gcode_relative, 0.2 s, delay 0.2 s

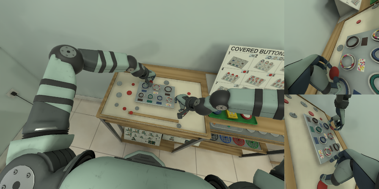R 445 -138 53, 0 0 -100, 91 41 0, 27, tips 13 12 104, 13 67 105, 5 37 62, -8 34 55. L 588 39 52, -1 -2 -100, -86 52 0, 18, tips 14 -17 91, 14 -59 92, 6 -37 53, -8 -35 48. Base. Head 10 57. Camera 124 11 623, 53 9 -84, 17 -98 0

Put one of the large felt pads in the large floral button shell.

T1 G91 G1 X-2.6 Y-9.5 Z-3.9 A0.0 B0.0 C0.0 S27.5
T2 G91 G1 X-2.6 Y-9.0 Z-3.2 A0.1 B-0.1 C1.2 S3.5
